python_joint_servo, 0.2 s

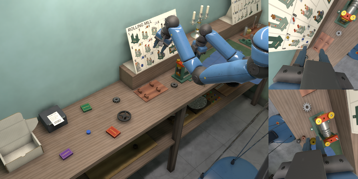R joints -17 30 90 0 -113 -60, 593 -60 186, 13 5 -99, 97 -23 11, 19. L joints -4 43 90 0 -111 -69, 695 176 317, 39 -2 -92, -88 -30 -36, 44. Torso joints 757. Base. Camera -272 1177 1224, 57 -48 -67, -64 -77 1
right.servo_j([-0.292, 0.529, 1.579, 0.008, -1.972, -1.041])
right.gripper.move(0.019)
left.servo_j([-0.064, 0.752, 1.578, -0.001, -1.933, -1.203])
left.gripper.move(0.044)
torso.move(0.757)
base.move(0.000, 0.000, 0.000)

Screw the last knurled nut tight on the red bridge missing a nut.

right.servo_j([-0.237, 0.652, 1.384, 0.007, -1.958, -1.115])
right.gripper.move(0.000)
left.servo_j([-0.063, 0.753, 1.574, -0.001, -1.931, -1.203])
